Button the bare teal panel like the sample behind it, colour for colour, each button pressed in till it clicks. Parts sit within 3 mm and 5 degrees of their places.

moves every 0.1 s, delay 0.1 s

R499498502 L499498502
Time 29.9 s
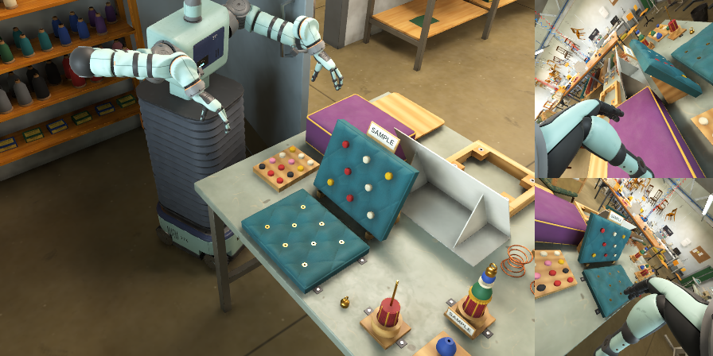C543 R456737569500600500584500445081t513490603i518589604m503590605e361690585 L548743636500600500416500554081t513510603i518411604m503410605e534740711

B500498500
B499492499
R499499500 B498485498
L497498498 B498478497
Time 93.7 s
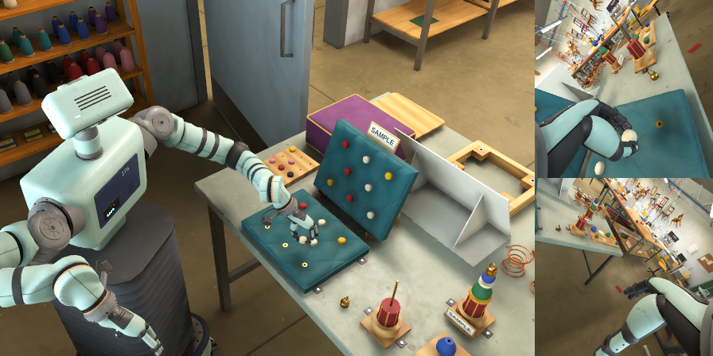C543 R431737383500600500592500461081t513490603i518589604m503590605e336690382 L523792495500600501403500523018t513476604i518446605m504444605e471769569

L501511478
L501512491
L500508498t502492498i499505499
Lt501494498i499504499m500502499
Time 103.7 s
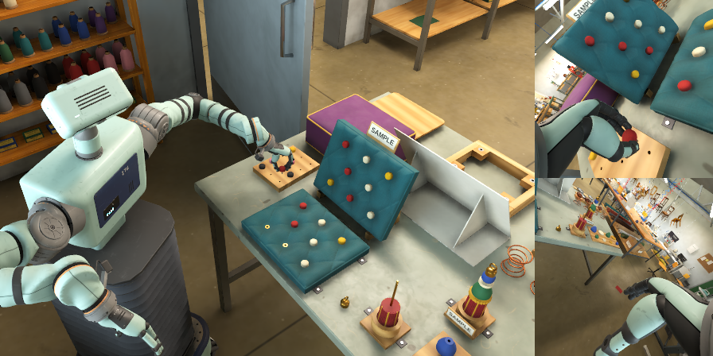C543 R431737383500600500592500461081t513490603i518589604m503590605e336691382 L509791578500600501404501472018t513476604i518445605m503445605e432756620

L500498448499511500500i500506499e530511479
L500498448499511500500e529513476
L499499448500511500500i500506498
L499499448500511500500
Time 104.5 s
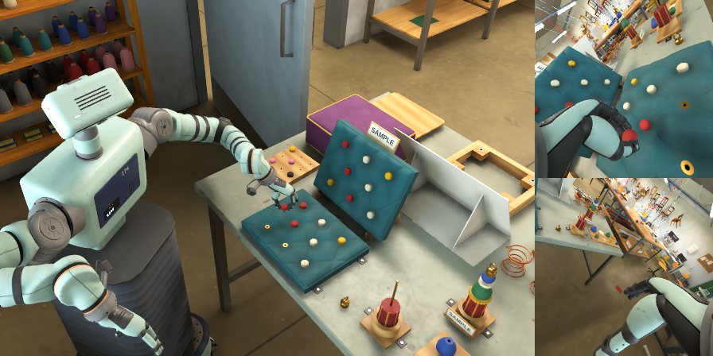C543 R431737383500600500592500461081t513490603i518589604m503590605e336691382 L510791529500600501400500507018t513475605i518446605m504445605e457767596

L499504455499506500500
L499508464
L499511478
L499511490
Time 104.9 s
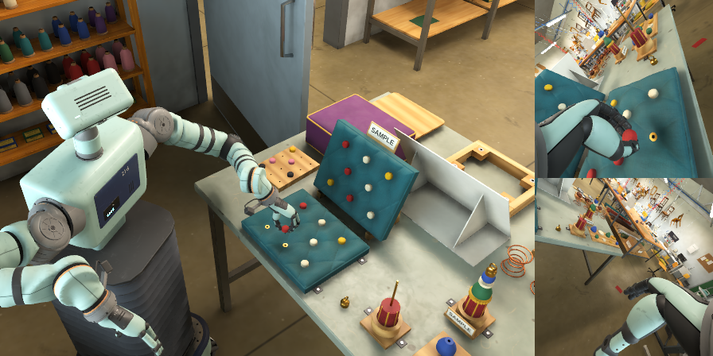C543 R431737383500600500592500461081t513490603i518589604m503590605e336691382 L510793510500600501401500517018t513475605i518446605m504445605e464772580

L499507498t500492498i499505499m500503499
Lt500494498i499504499
L500499501
Li500504499
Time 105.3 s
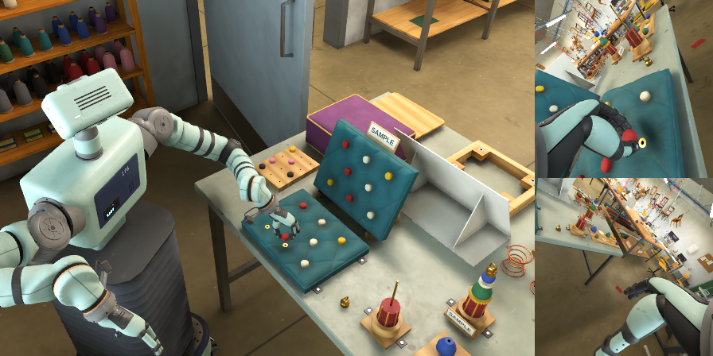C543 R431737383500600500592500461081t513490603i518589604m503590605e336690382 L510797506500600500401500517018t513476605i518445605m504445605e464773578

hold
L499503501
L500508501
L500510501
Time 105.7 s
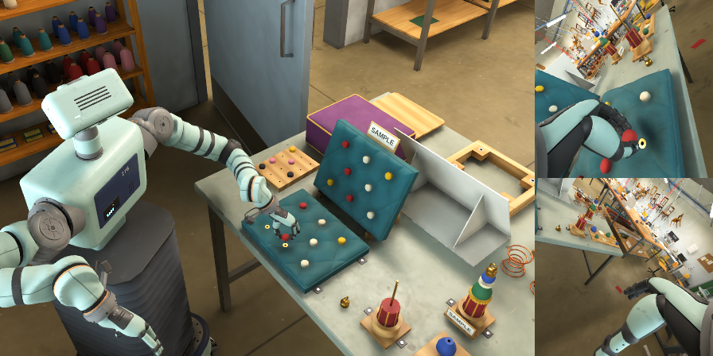C543 R431737383500600500592500461081t513490603i518589604m503590605e336690382 L510798505500600500401500517018t513476604i518445605m504445605e464774578

L499510501
L499509501
L500506501t500495499i500503499m500502499
Lt500498500i500501500m500501500
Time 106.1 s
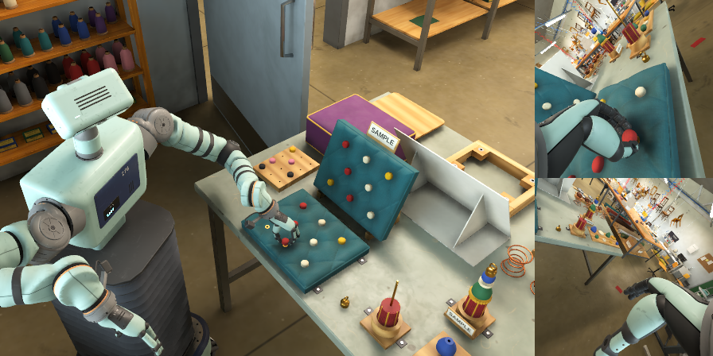C543 R431737383500600500592500461081t513490603i518589604m503590605e336690382 L510803506500600500401500517018t513476604i518445605m504445605e462775579

L499499501t500501500i500499500m500499500
L499498501t500501500i500498500m500498500
L499497501t500502500i500498500m500498500
L500494501t500502500i500497500m500497500
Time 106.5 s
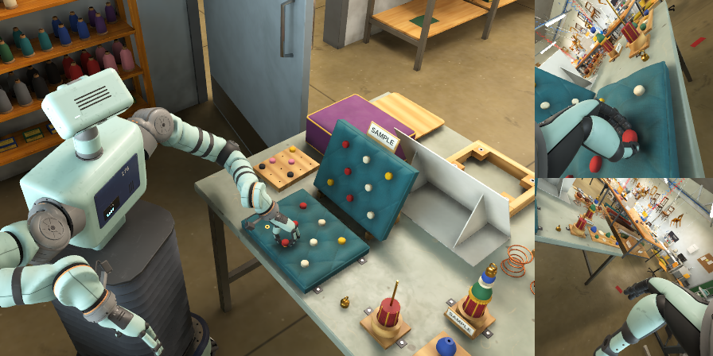C543 R431737383500600500592500461081t513490603i518589604m503590605e336690382 L510804506500600500401500517021t513477605i518444605m503444606e462775579

L500491502t500497500i500503500m500504500
L500490502t500494500i500505500m500506500
L500491501
Lt500495500i500505500m500506500
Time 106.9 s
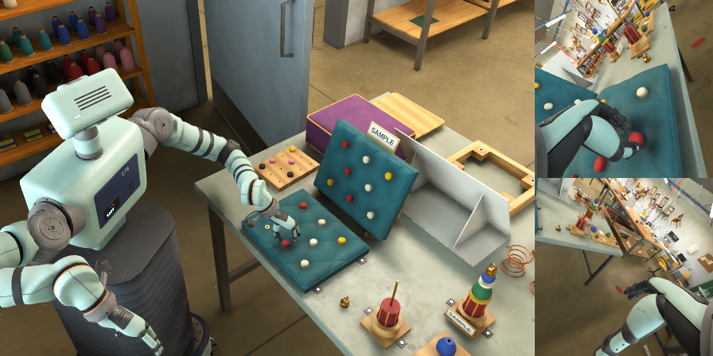C543 R431737383500600500592500461081t513490603i518589604m503590605e336690382 L510802506500600500401500517021t513477605i518444605m503444606e463774579

L499499500t500496500i500505500m500505500
L499501501t500499500i500501500m500501500
L499503501t500495499i500504499m500502499
L499504501t499498500i500502500
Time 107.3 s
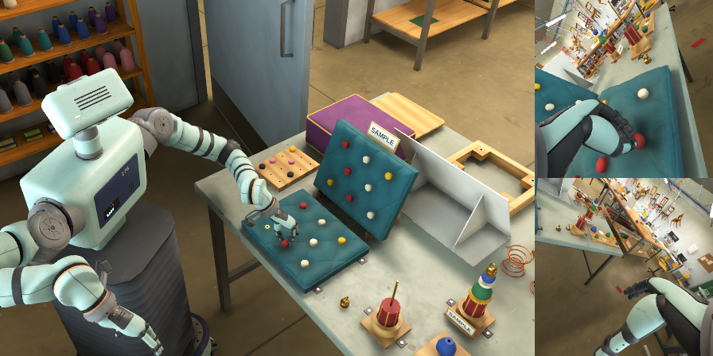C543 R431737383500600500592500461081t513490603i518589604m503590605e336690382 L510801506500600500401500517008t513471605i518450605m503451606e463774579

L499505501t500497499i500502499m500502499
L500507501t500494498i499504499m500503499
L500509502t500501500i500500501m500500501
L499512502i500499501
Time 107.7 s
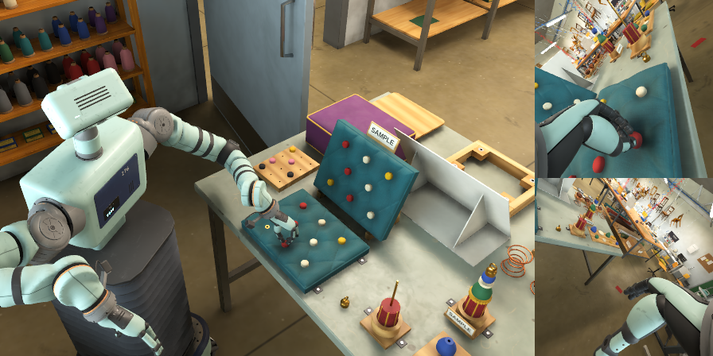C543 R431737383500600500592500461081t513490603i518589604m503590605e336690382 L510803506500600500401500517004t513469604i518453604m503453604e462775579

L500515503
L500515502t500500501m500499502
hold
L498514503t500497500
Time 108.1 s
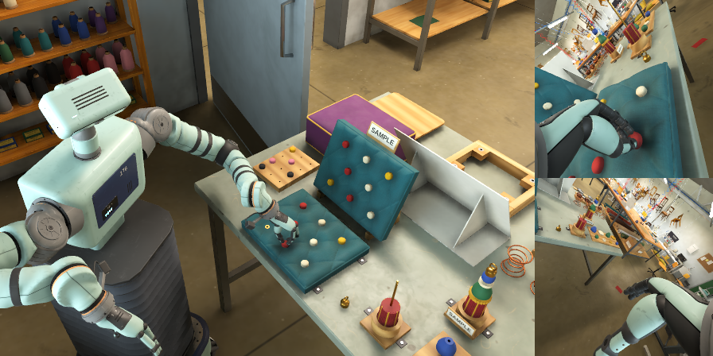C543 R431737382500600501592500461081t513490603i518589604m503590605e336691382 L511803506501600500401501517006t512471605i518453605m503454603e462775579

Lt500497500
L499512502t500500499i500496500m500494503
L499501502t500506500i500489500m500487504
L499487505t500513499i500483499m500480503
L501475515500498500500t500515499m500479502
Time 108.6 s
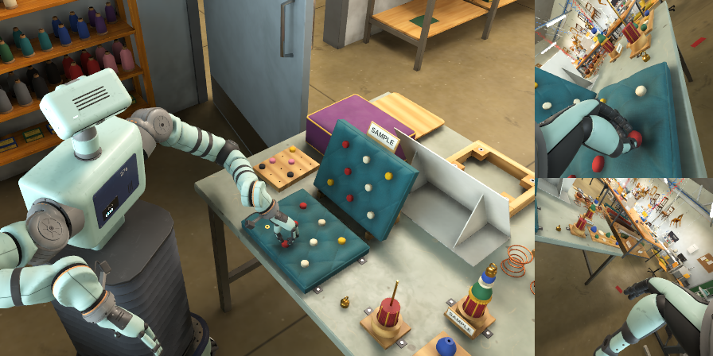C543 R431738383500600500592500461081t513490603i518589604m503590605e336691382 L510803506500600500401500517014t513473605i518446605m504447606e462775579

L500471527500495500500t500508499i500495500m500494499
L499480541500492500500t500502500i500501501m500502499
L500490551500490500500m500505499
L502496556500490500500
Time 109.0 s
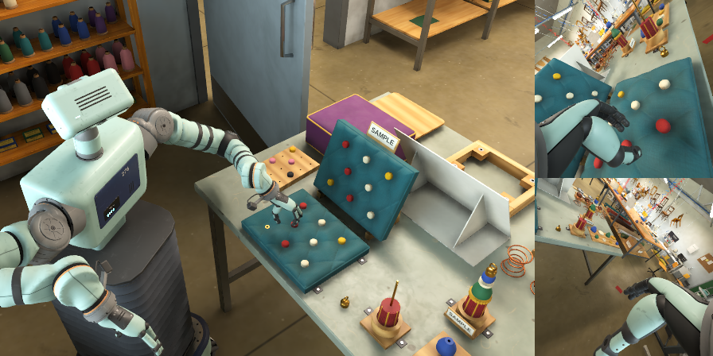C543 R431737383500600500592500461081t513490603i518589604m503590605e336690382 L511794517500600500400500510035t513483604i518437605m504435606e461771587

L503499556500490500500
L502499555500489500500m500501500
L502499555501489500500
L502499555501489500500
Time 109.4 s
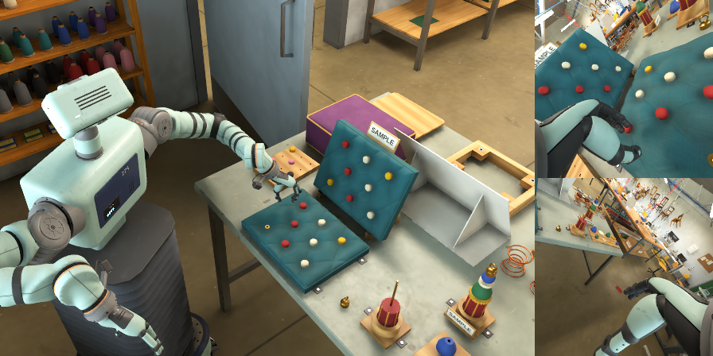C543 R432737383500600500592500461081t513490603i518589604m503590605e336691382 L512793545500600499400500492032t513483604i518439605m504439605e451765604

L501499555501490500500
L502499556501490500500
L504499556500489500500
L505499555500489500500
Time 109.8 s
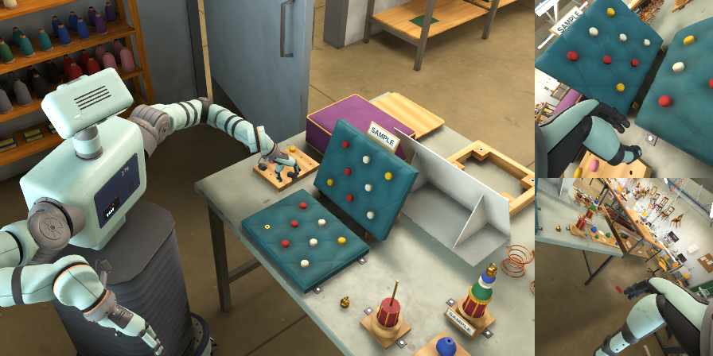C543 R431737383500600500592500461081t513490603i518589604m503590605e336691382 L513793569500600499403500476031t513483604i518439606m504439605e439757616

L505500554501489500500
L506500554501489500500
L507499555501489500500
L507499555501489500500
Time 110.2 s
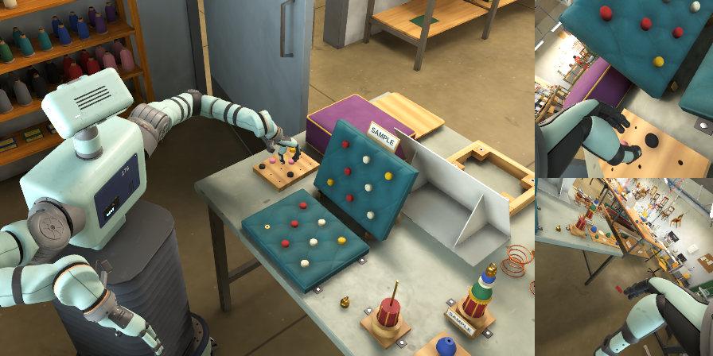C543 R431737383500600500592500461081t513490603i518589604m503590605e336691382 L516793594500600499408499461031t513483604i518439606m504439605e430753622

L507501554501490500500
L507504549501493500500
L506508543
L504512530
